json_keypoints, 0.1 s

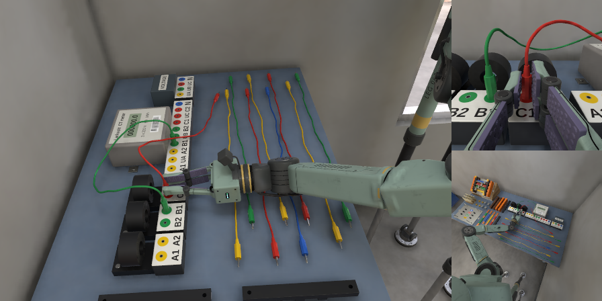R 860 -143 67, 93 -37 -5, -37 -93 0, 11. Base. Camera 924 365 617, -26 -69 -68, -91 41 -6
{"arm": {"points": [748.7, -97.8, 73.0, 865.8, -128.1, 67.0, 854.0, -157.3, 67.0]}, "base": [0.0, 0.0, 0.000]}

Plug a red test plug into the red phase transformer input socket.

{"arm": {"points": [748.8, -97.7, 73.2, 868.6, -121.0, 67.0, 851.2, -164.1, 67.0]}, "base": [-0.1, 0.2, 0.000]}
